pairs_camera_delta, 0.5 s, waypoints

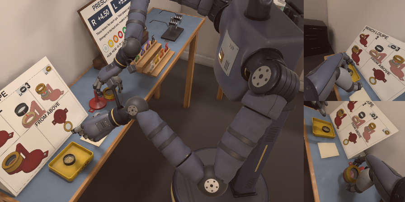R -175 -37 1205, 0 72 69, -97 16 -17, 66, tips 14 6 124, 24 87 125, 7 87 126, -10 40 66, -21 39 59. L -234 82 989, -56 10 82, 69 -50 53, 40, tips 15 -9 124, 15 -85 125, 6 -43 74, -10 -40 66, -21 -39 59. Base. Camera 1702, 0 -73 -69

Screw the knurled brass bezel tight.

R: position x=-1 y=-1 z=+1 rotation rx=-0.1 ry=+0.2 rz=+0.2 grip=-3 thumb thumb_x=+1 thumb_y=+4 thumb_z=+0 index index_x=+0 index_y=-5 index_z=+0 middle middle_x=+0 middle_y=-4 middle_z=+0 ring ring_x=+0 ring_y=+0 ring_z=+0 | L: position x=+0 y=+0 z=+0 grip=-1 thumb thumb_x=+0 thumb_y=+0 thumb_z=+0 index index_x=+0 index_y=+0 index_z=+0 middle middle_x=+0 middle_y=+0 middle_z=+0 ring ring_x=+0 ring_y=+0 ring_z=+0 little little_x=+0 little_y=+0 little_z=+0 | base forward=+0 left=+0 turn_left=+0.0
